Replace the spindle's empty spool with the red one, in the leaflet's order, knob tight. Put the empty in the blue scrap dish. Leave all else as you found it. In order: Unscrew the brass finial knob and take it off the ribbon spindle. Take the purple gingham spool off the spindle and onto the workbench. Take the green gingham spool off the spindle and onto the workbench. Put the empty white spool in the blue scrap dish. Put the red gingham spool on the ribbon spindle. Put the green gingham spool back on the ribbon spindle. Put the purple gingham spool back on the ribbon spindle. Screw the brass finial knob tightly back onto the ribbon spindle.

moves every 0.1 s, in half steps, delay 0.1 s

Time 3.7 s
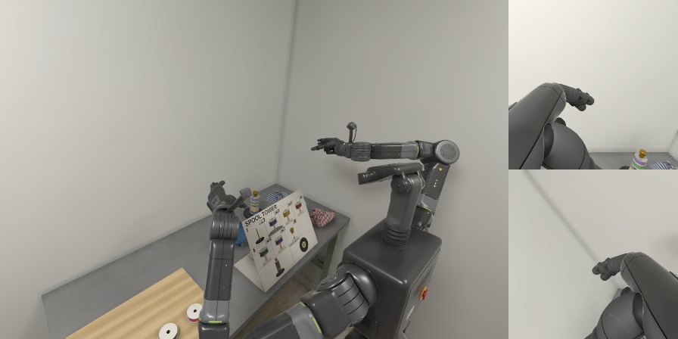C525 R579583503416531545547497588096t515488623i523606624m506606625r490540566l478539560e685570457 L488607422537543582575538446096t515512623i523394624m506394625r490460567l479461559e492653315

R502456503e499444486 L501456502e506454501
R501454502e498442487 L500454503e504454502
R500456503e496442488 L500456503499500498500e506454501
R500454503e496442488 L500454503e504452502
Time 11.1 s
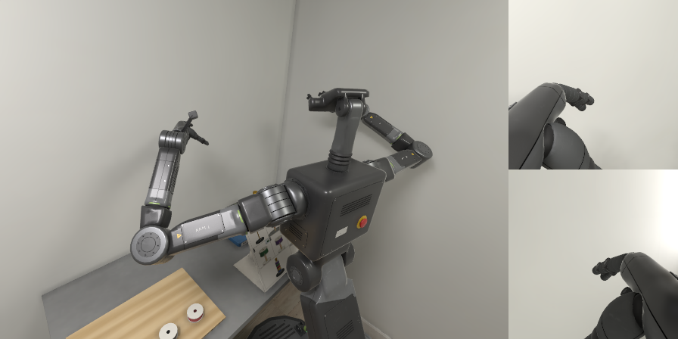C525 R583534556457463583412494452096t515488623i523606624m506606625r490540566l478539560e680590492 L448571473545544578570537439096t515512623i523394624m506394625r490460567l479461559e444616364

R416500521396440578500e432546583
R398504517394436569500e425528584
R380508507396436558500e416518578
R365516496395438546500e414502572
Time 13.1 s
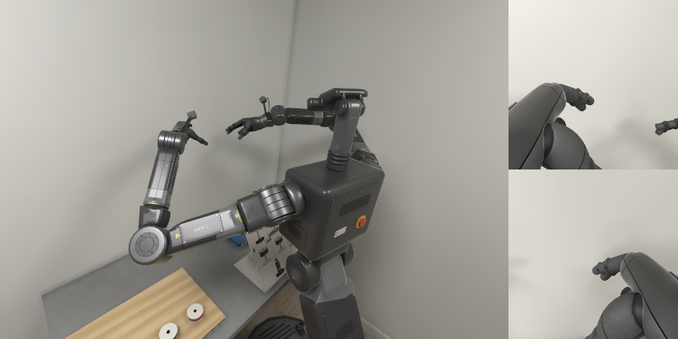C525 R481584507434560454450512586096t515488623i523606624m506606625r490540566l478539560e604554516 L447572473545544578570537439096t515512623i523394624m506394625r490460567l479461559e444616364

R505548474476522465500e460448460
R511542482480522470500e466452461
R512536486485522474500e468458461
R513528490488520477500e472464466
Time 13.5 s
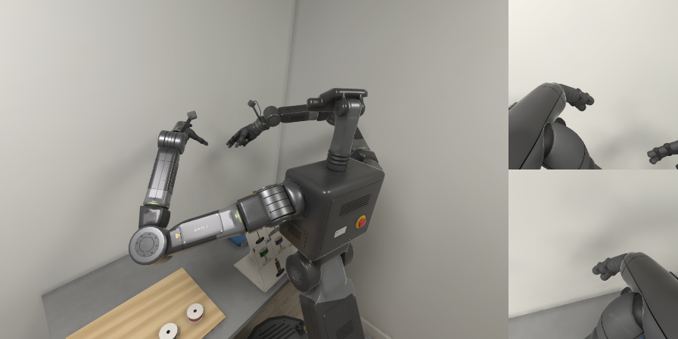C525 R482593503440566454466531589096t515488623i523606624m506606625r490540566l478539560e597544509 L447572473545544578570537439096t515512623i523394624m506394625r490460567l479461559e443616364

R514524495490520480500e474470469
R513516498492518483500e480474473
R513514498495514486500e485480476
R510508497496510491500e488486481
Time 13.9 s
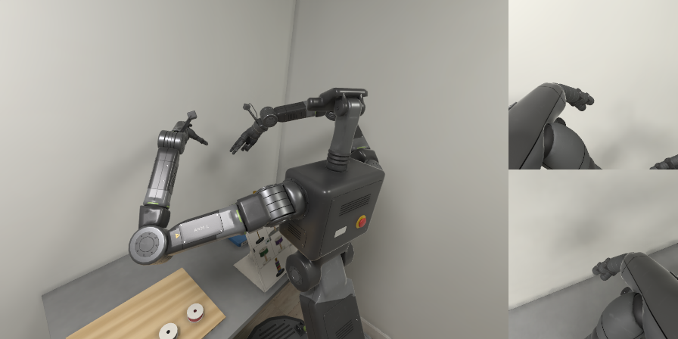C525 R484598502443570457482541590096t515488623i523606624m506606625r490540566l478539560e594539503 L447572473545544578570537439096t515512623i523394624m506394625r490460567l479461559e443616364

R509506498497508492500e490490487
R507500500e494494492
hold
hold
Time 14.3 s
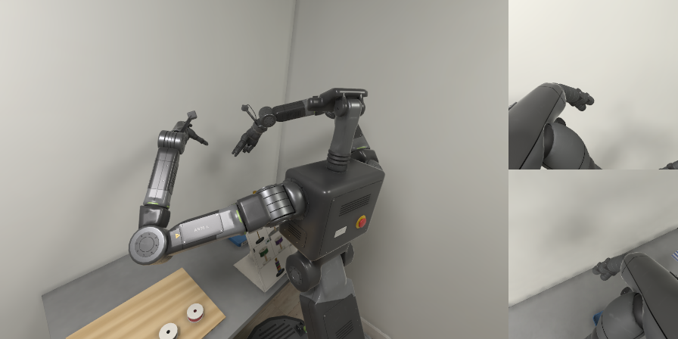C525 R485599502444572458488543590096t515488623i523606624m506606625r490540566l478539560e593538502 L447572473545544578570537439096t515512623i523394624m506394625r490460567l479461559e443616364

hold
hold
hold
R506496498
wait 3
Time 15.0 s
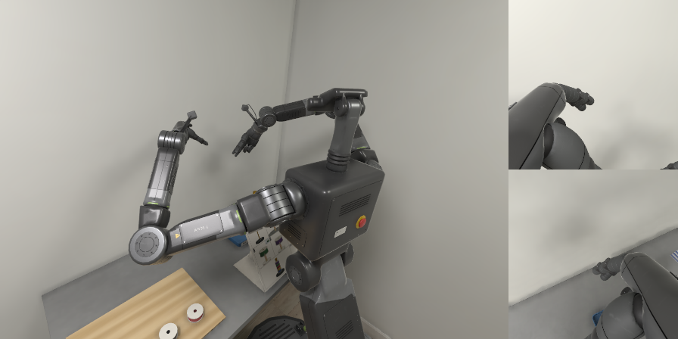C525 R485599502445572458488543590096t515488623i523606624m506606625r490540566l478539560e593538502 L447572473545544578570537439096t515512623i523394624m506394625r490460567l479461559e443616364

hold
L502502503
L501512512499500498500
L501532524494500495500
L500552540490500493500
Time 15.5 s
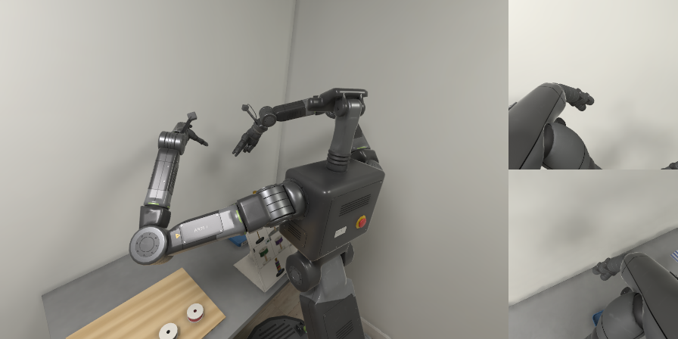C525 R485599502445572458488543590096t515488623i523606624m506606625r490540566l478539560e593538502 L447576476546545577571534438096t515512623i523394624m506394625r490460567l479461559e443617365

L502576556488502491500e502522529
L509598568484502489500e502526533
L519620578480504490500e504530539
L531638584478504491500e506532548
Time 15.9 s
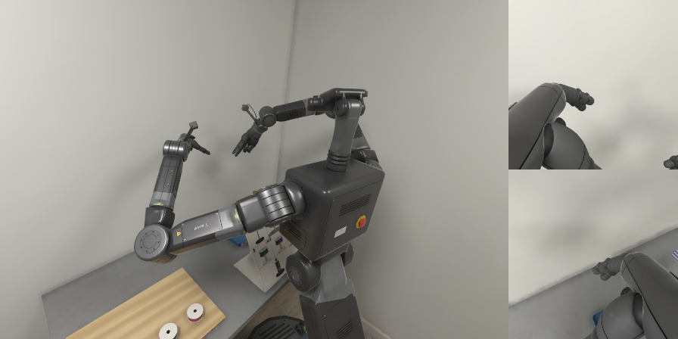C525 R485599502445572458488543590096t515488623i523606624m506606625r490540566l478539560e593538502 L448593487550549571571523434096t515512623i523394624m506394625r490460567l479461559e444622372

L545652584475506494500e508534551
L562662579472508496500e511534554
L578670574472512499500e513534558
L591672564472514503500e516532558
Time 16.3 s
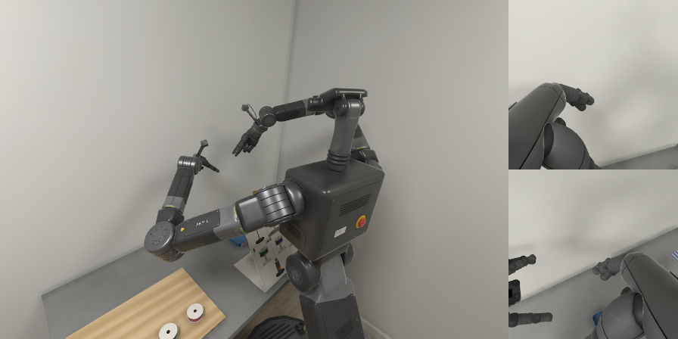C525 R485599502445572458488543590096t515488623i523606624m506606625r490540566l478539560e593538502 L460629504557560557567507426096t515512623i523394624m506394625r490460567l479461559e446628383

L600668553475516506500e518530557
L600654537476516508500e518526554
L599644526477516510500e518524551
L594628515480516513500e519520546
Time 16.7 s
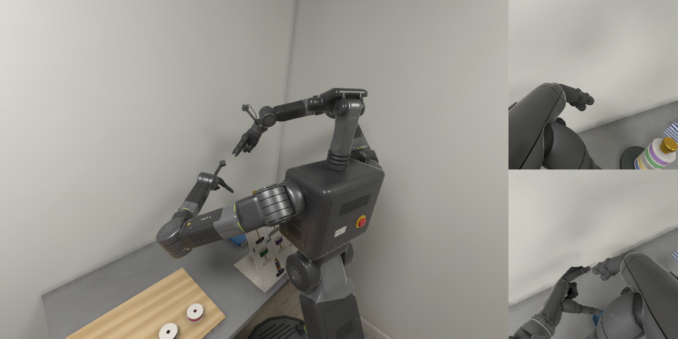C525 R485599502445572458488543590096t515488623i523606624m506606625r490540566l478539560e593538502 L479660511559570540558498419096t515512623i523394624m506394625r490460567l479461559e449634393

L585608506484516512500e517516540
L569586498487514510500e514512532
L554566495490512507500e511510524
L535542496495508506500e508506517
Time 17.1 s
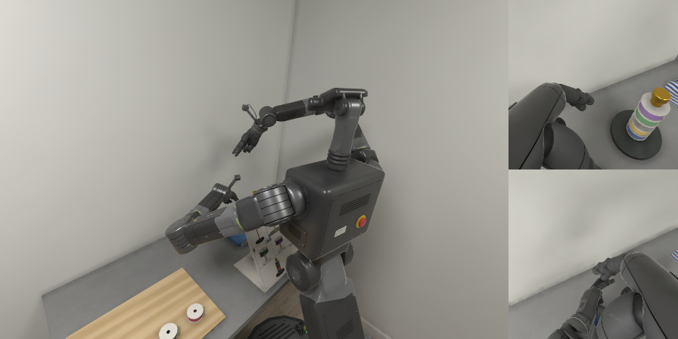C525 R485599502445572458488543590096t515488623i523606624m506606625r490540566l478539560e593538501 L490675511558576529551494414096t515512623i523394624m506394625r490460567l479461559e452637400

L520520497
L509504498498502501500
hold
L500496500
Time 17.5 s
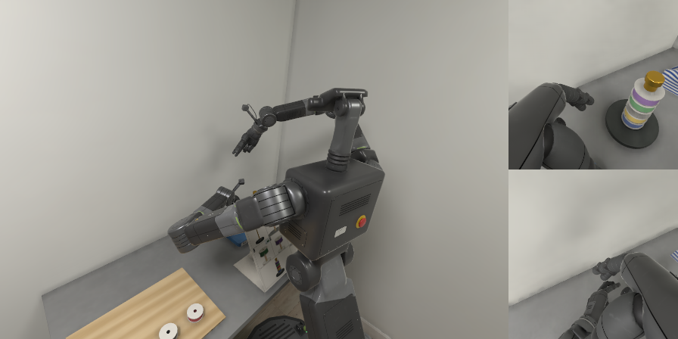C525 R485599502445572458488543590096t515488623i523606624m506606625r490540566l478539560e593538502 L493678510557577527549494413096t515512623i523394624m506394625r490460567l479461559e453637401

hold
R504500499t500503501i500494501m500497500 L501498502t500497501i500506501m500503500
R508506504500504497500t500508501i500489501m500492500 L504504512507500502500t500495501i500507501m500505500
R512516509500510493500t500512501i500486501m500488500e495508506 L506510528512500503500m500505500
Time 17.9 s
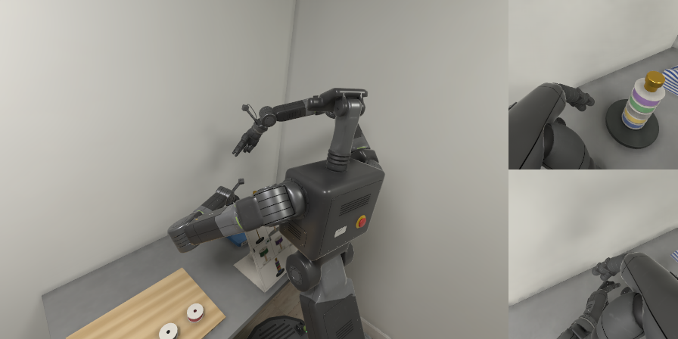C525 R486599502445572459489543590095t515491624i523599625m506603625r490540566l478539560e593538502 L493678511557577528549495413096t515510624i523400625m506397625r490460567l479461559e453637401

R518530517500518487500t500512500i501488500m500488500e490518513 L511524552518502504500t500495501m500505500
R522544526500526483500t500511500i501489500m500488500e486528521 L515536574521504504500t500492502i500504501r500500499
R527552532500530480500t500511500i500496500m500489500e480534523 L522548583517508502500t500498500i501500500
R528556534502534479500t500507500i500496500m500495500e475530516 L522548579510510500500
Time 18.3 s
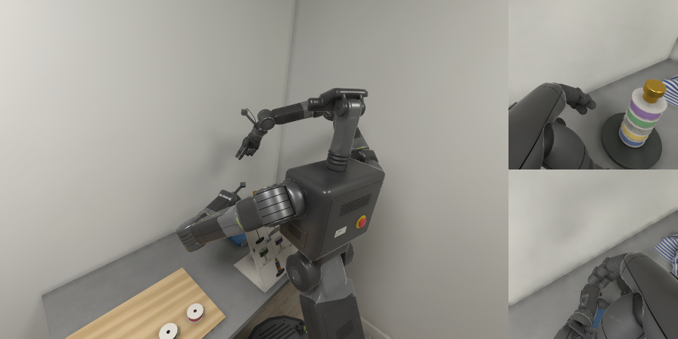C525 R489607507447578467507543590065t515506624i524585626m506587625r490540566l478539560e590542505 L495685524556575535546506412085t515502625i523403626m506401625r490460566l479461559e459642410

R528558534500534477500t500501500i500499500m501500500e472534516 L518540561504508499500
R528560531500534477500t500509500i500494500m500496500r500500498l501500499e467534512 L514526542500506500500i500499500
R528560531500534477500t500502500i500499500m500497500r500500499e468542517 L509512518
R527560532502534476500t500508500i500496500m500495500e464540512
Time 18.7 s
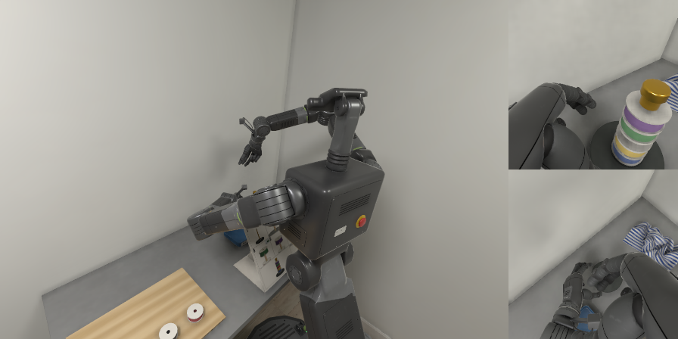C525 R495619515453586479534540585054t515513624i524581626m506583625r490540565l479539559e585548508 L498691534559574533542507410088t515505624i524401625m506401625r490460566l479461559e463640421

R527560532502534476500t500497500i500502500m501500500r500500501e460544510
R525560534502534476500i500501500m500501500e461550512
R525560534500534477500e462550509
R526558535499536476500e458548504
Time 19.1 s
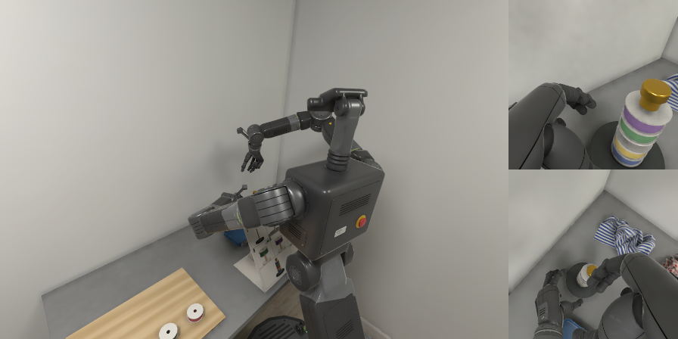C525 R499632522463592489558532575056t515511624i524582626m506583625r490540566l479539559e578557510 L498691533558574533542507410088t515505624i524401626m506401625r490460566l479461559e463640421

R526560535501536474500e461558504
R526560535502534476500e459564506 L502498499
R525562534500534477500
R526560535500534477500
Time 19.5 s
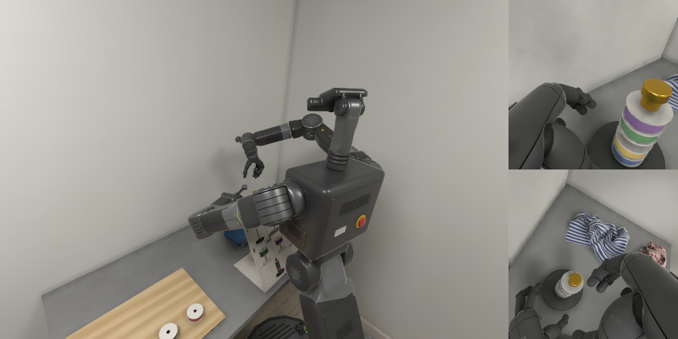C525 R505644529477597496578521559057t515511624i524582626m506583625r490540566l479539559e570568510 L498691533558574533542507410088t515505624i524401626m506401625r490460566l479461559e463640421

R525560534500534477500
R524558535500534477500e457580490
R522556533500532477500e460592487
R520552530500528480500e462592483
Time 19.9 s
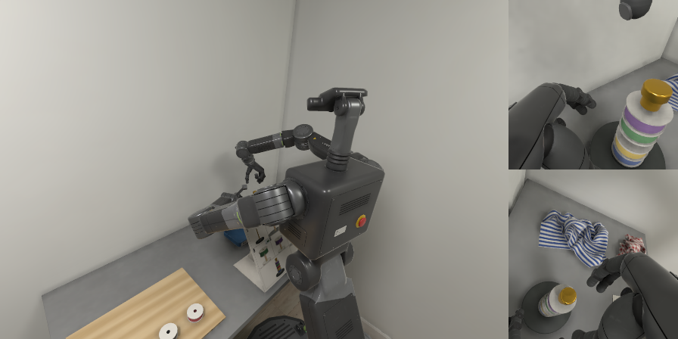C525 R509656536492600499592508539057t515511624i524582626m506583625r490540566l479539559e562583509 L498691533558574533542507410088t515505624i524401626m506401625r490460566l479461559e463640421

R517538522502522486500e470570483
R514524515501514492500
R509512506501508494500
hold
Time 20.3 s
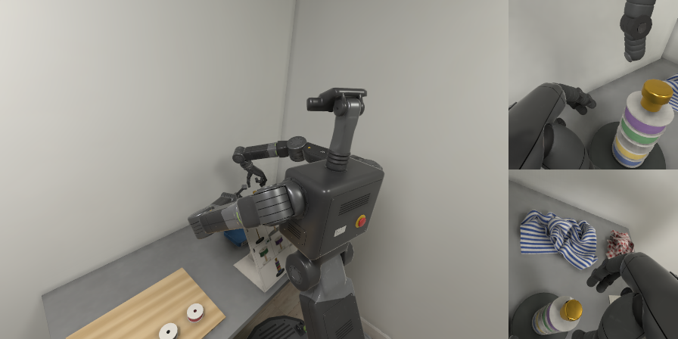C525 R512662540500600499596500529057t515511624i524582626m506583625r490540566l479539559e558593506 L498691534558574533542507410088t515505624i524401626m506401625r490460566l479461559e463640421

hold
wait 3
L504496499
L504494499
hold
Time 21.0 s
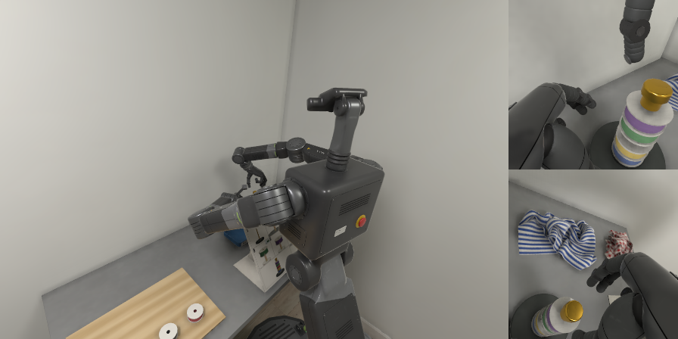C525 R512662540500600500596500529057t515511624i524582626m506583625r490540566l479539559e558593505 L498691534558574533542507410088t515505624i524401626m506401625r490460566l479461559e463640421

hold
L503498498
hold
R504500499 L504500499
R506510501500502500500 L510508503
R506524501500504500500t500503500i500497500m500497500e499532496 L519518506
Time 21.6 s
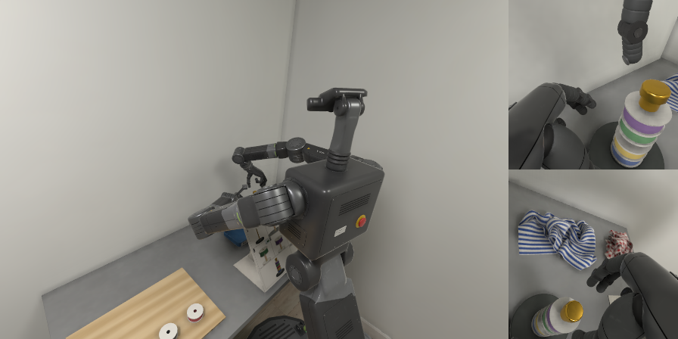C525 R512663540500600500596500528057t515511624i524582626m506583625r490540566l479539559e558594505 L498692534558574533542507410088t515505624i524401626m506401625r490460566l479461559e464640421

R506538501t500505500i500495500m500495500e496548495 L531536512
R506544501t500505500m500495500e500550493 L543548518
R506540501501502502500t500505500m500498500 L543554518
R503532498t501514498i499493499m500494498r500500497l500500498 L536548515
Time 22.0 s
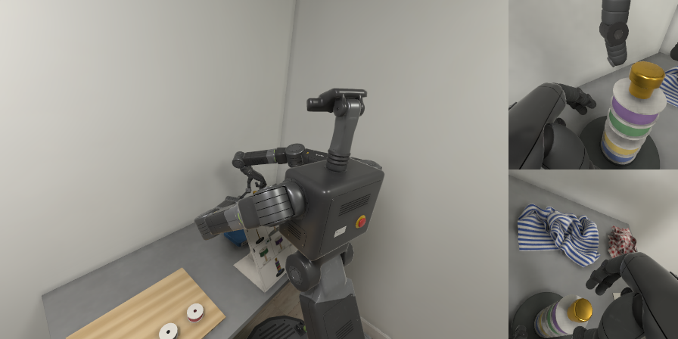C525 R513671541500600500597500526046t515517624i524577626m506578625r490540566l479539559e558602505 L506702537559574533542507410088t515505624i524401626m506401625r490460566l479461559e471644425

R503518498501500502500t500503500i500495500m500495500r500501500l500500501 L522538509
R502506496500498500500t500505500i500491500m500491500r500500501l500500501e498516497 L511528502
R502498499500496500500t499507501i500489500m500490501e500514500 L503514498
Rt499510500i500489500m500489500
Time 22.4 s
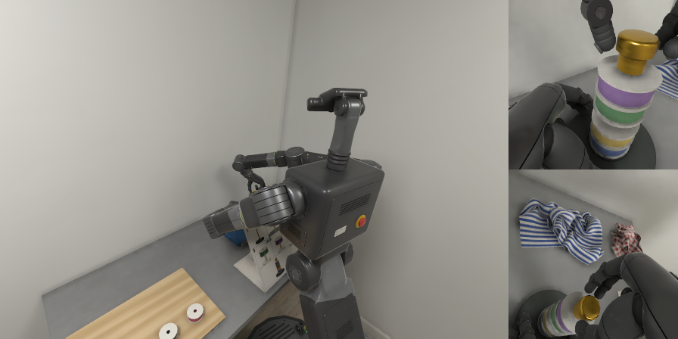C525 R512673540500600500596500527029t515524624i524568625m506569625r490540566l479539560e558605504 L507706538559574533542507410089t517505624i524401626m506401625r490460566l479461559e475645428

Rt500509500i500495500m500495500
R503498498500496500500t501508498i499496499m500497499r500500499 Lt497500500
R503500498500484500500t502522493i498489496m500491496r500500497l500500498e517508512
R503500498500470500500t503533485i497483493m499485492l501500497 Lm500501500
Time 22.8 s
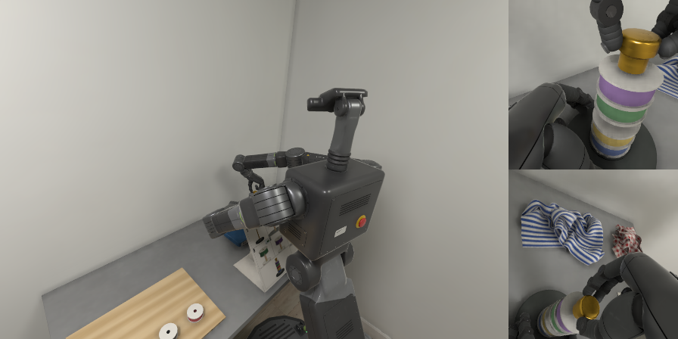C525 R512673540500600500595500531024t516527625i524566626m506566626r490540565l479539559e559605505 L507706538559574533542507410089t517505624i524401626m506401625r490460566l479461559e475645428

R502498499500450500500t503535484i498481493m499484492r500500497 Lt496499500
R503498500500434500500t502536485i497479493m499483493r500500497l501501497 Lt496499500
R503496500501424502500r500500497
R503498500501424502500t497534485r500500497l500500498 Lt495499500
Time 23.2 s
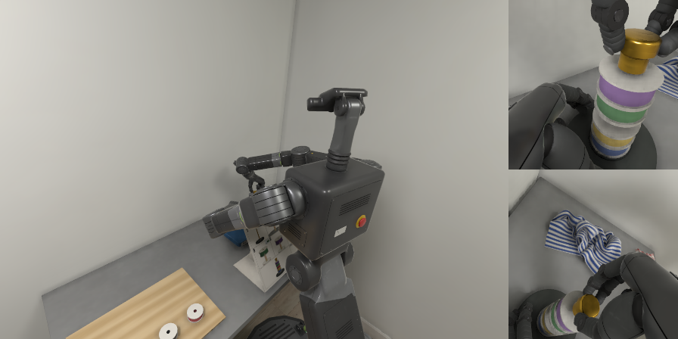C525 R513673540500600500576500565020t522529624i523566626m504562624r490540561l479540555e568603513 L507706538559574533542507410088t517505624i524401626m507401625r490460566l479461559e475645428

R501498502500432500500t494534485i498478492m501486494r500500497l500500498e551490532
R501498502500446500500 Lt495500500
R501498502500466500500t492534485r500501497l500501498
hold
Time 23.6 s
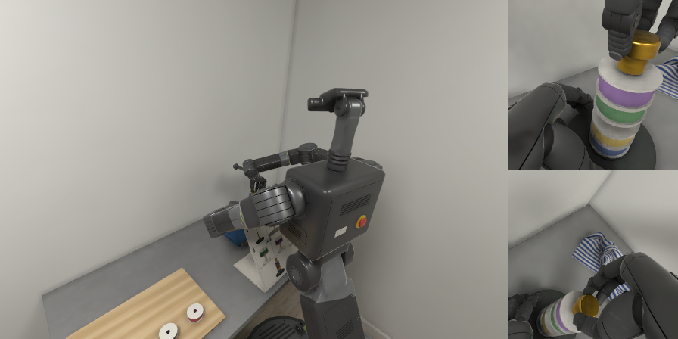C525 R512673540500600500546500589021t518528624i524565626m504564625r490540558l479540553e576601518 L507706538559574533542506410088t516505625i524401626m507402625r490460566l479461559e474645428

Rt495534485i497480493l500501498
Rt497533486i497482493m501485493r500501499 Lt494500499m500499500
hold
R504498499500478500500t498528490i498485495m501487494r499501499l500501499
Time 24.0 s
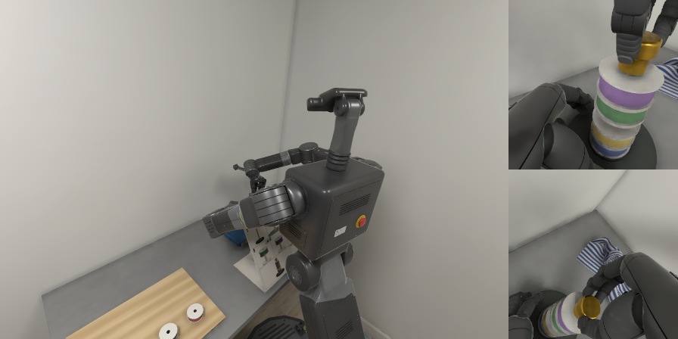C525 R512673540500600500545500589022t514528624i524564625m505565625r490541557l478541551e576601518 L507706538559574533542506410089t516506624i524401626m507402625r490460566l479461559e475645428

R504498499500434500500t499525491i498487496m501488495r499501499 Lt494499500
R504498499500398500500t499523492i498488496m501489495r500502499e581474534
R506498501498380501500t501522493i498490497m500489496 Lt493499500
R506498501498380501500t501520494r500501500e596474528
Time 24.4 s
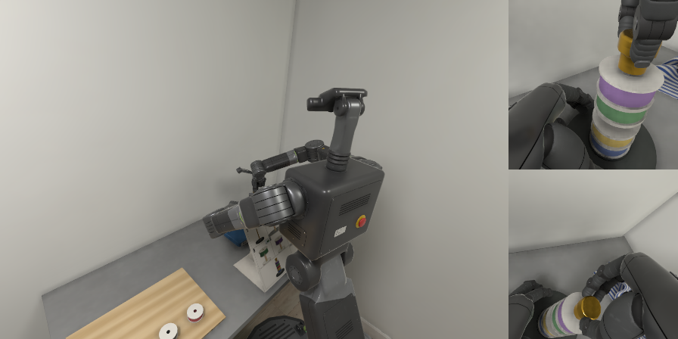C525 R512673540500600500481500598022t512527624i525563625m507566625r490543556l478542551e589597523 L507706538559574533542506410088t516505625i524401626m507401625r490460566l479461559e475645428

R506498501500378500500i498491497m499490496 Lt493499499
R506498501500386500500t501519494
R506500501500400500500m500491497e552474506
R506500501500412500500t501518495e527462502
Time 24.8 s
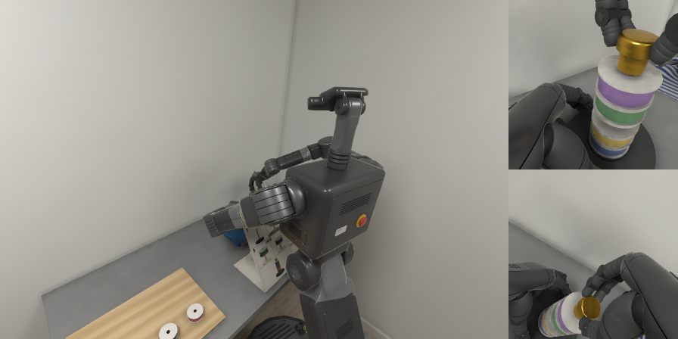C525 R512673540501600500425501566022t513527624i525564625m506566625r490543556l478542551e604593526 L508706538559574533542506410089t515505624i524401626m507401625r490460566l479461559e475644429

R504498502500436500500t500509498i499495499m500495499
Rt500499500i500499500m500499500
R504500502498512501500i500501500m500501500
R503500500500554500500t499499500i500501500m500502500
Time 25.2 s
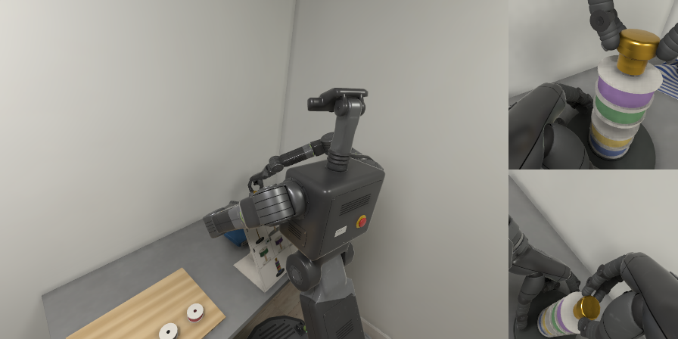C525 R512673540500600500411500545025t513525624i525565626m506567626r490543556l478542551e605589527 L508706538559574533542506410089t515505624i524401626m507401625r490460566l479461559e475645429

R503500500500586500500t499498500i499502500m500502500
R500498500500604500500t500497500i499501500m500502500 Lt494499500
R500498500501614502500t501494500i499508499m500506500r500498503l500498503
R499498498500620500500i499508499m500505500r500497504e410524480
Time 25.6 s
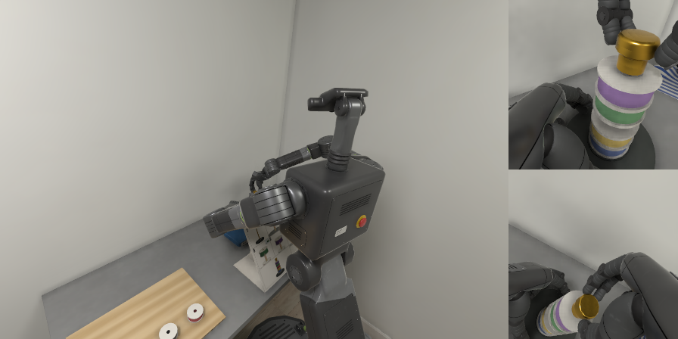C525 R513673541500600499455501589032t513522624i525569626m506570626r490543556l478542551e598595526 L508706538559574533542506410089t515505624i524401626m507401625r490460566l479461559e475645429

R498498497502622499500t502497500i499506499r500498507l501498506
R498496497502622499500i499501500r500500504l501500504
R499500496502622499500t501500500r500500503l501500502e400532457 Lt494499500
R502498496499622498500r500500502l500500502
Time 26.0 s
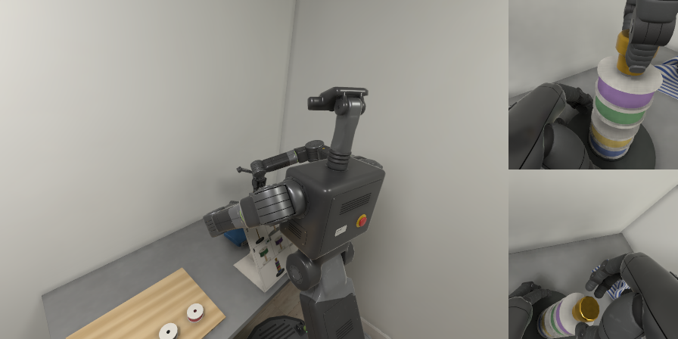C525 R513673541499600500534500594039t515520624i524574625m506574626r490541563l479540557e580600520 L508706538559574533542506410089t515505624i524401626m507401625r490460566l479461559e475644429

R501498494499616498500t500503500i500498500m500496499r500499504l500499503
R501498494499580498500t500509500i500493500m500491499
R500498497500536500500t500512500i500489500m500488500r500500502
Rt500510500i500489500m500494500
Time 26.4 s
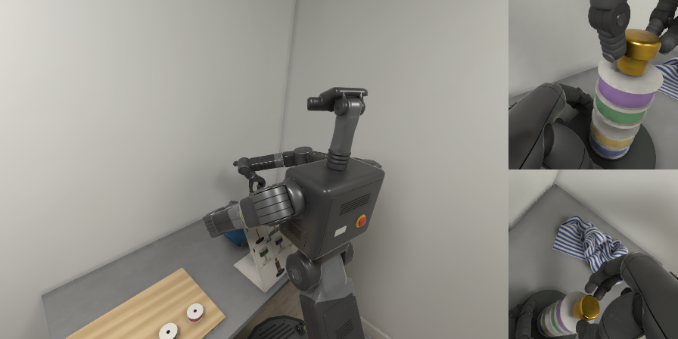C525 R512673540500600500579500562025t514526625i524567626m506566626r490540566l478539559e568605512 L507706538559574533542506410089t515505625i524401626m507401625r490460566l479461559e475645429

R503498500500492500500t500498500i500495500m500501500
R503498500500454500500t501507498i500499499m500497498r500500499e530482523
R500500500500410500500t502514496i499497498m500494497r500500497l501500497
R502498499500384500500t501515496 Lt493499499
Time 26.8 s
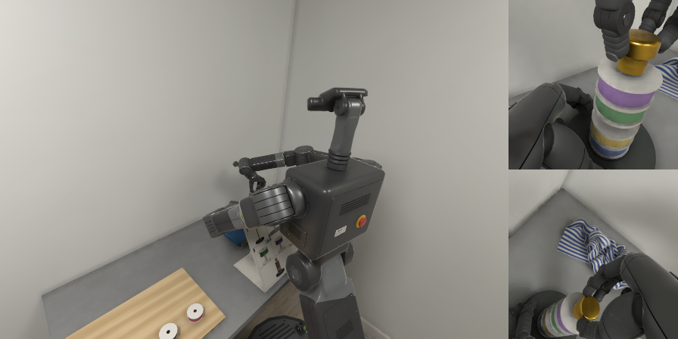C525 R512673541500600500550500587024t516527624i524566625m506566625r490540564l479539558e573603516 L507706538559574533542506410088t515505625i524401626m507401625r490460566l479461559e475645428

R504498499500378500500i499496499m500494498r500500497e595464546
R503498500500378500500t500515496i499495499m500493498r500500497l501501497
R503498500500376500500t499517495i499494498m500492497r500500497e600468533
R503498500500378500500i499493498r500500497
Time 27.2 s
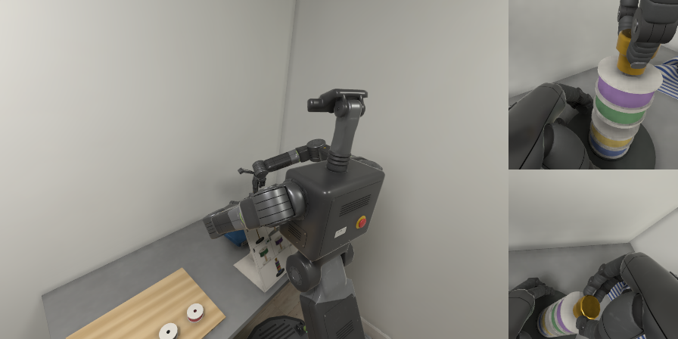C525 R512673540501600500481500598024t516527624i524566625m506566625r490540561l479540555e591596524 L508706538559574533542506410088t515505624i524401626m507401625r490460566l479461559e474645428

R503498500498380501500r500500497l500500498e589478518
R503498500498394501500l500500498e564474509
R503498500498406501500t498517495r500501497l500500498e541468504
R502498499501420502500
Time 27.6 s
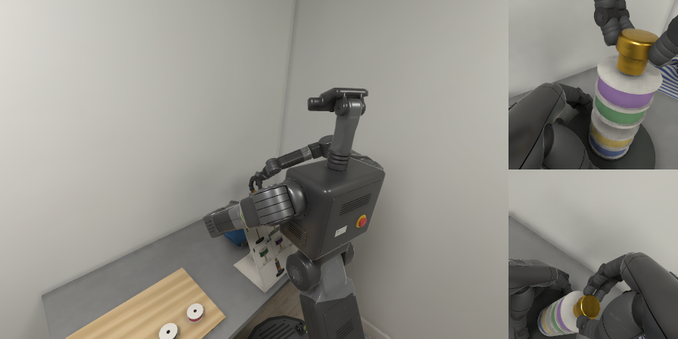C525 R513673540501600500420501561023t516528624i524566625m507566625r490540558l479540553e604591526 L508706538559574533542506410089t515505624i524401626m507401625r490460566l479461559e475645429

R501498502501448502500
R501498502m499491497r499501499l500501499
hold
Lt494498500
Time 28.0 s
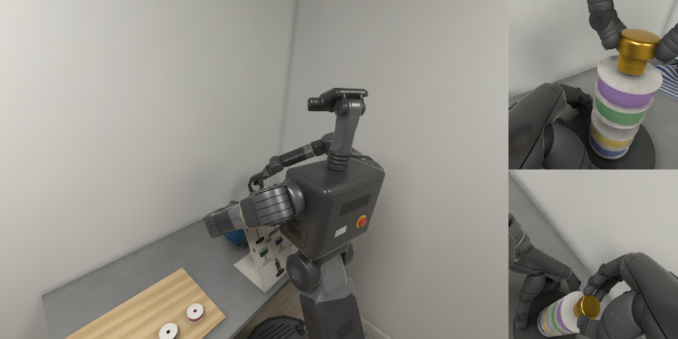C525 R513673540500600500409500541023t516528624i524566625m506566625r490542557l478541551e605589527 L508706538559574533542506410089t515505624i524401626m507401625r490460566l479461559e475645428

Rr500502499l500501499
Rt499508498i500496499m500495499r500501500
R501498502500504500500t501500500i500499500m501500500r500499500l500499500
R502500499499524498500t500499500i500501500m500501500l500499501e498516501
R502500499499558498500t500499500i500502500m500502500r500499500e500550500
R500500500500588500500t500498500i500502500m499502500
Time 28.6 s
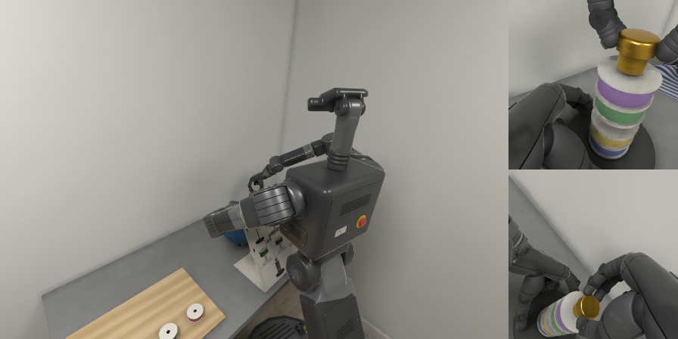C525 R513673540501600500416501555027t516526624i524568625m506568625r490541557l478541551e606593527 L508706538559574533542506410089t515505624i524401626m507401625r490460566l479461559e475645428

R501498502501604502500t500497500i500503500m500502500
R499496498501612502500t500495500i499505500m500505500r500500502l501500502 Lt494498500
R498496497500614500500r500499506l501499505e414522482
R498498497502614499500t499497500r500500505
